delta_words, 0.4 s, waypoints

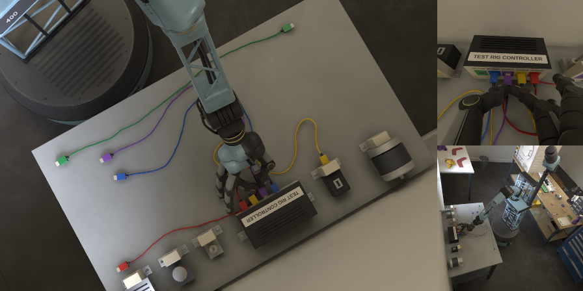R 101 1429 19, 34 71 -62, -88 0 -48, 0, tips 0 -13 175, 30 94 177, 0 6 177, -30 94 177. Base. Camera 1486, 0 100 8, 100 0 0

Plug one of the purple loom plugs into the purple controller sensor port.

R right 4 down 2 near 6 tipnear 8 tipright 5t500525487i500500500m500464477r500500500
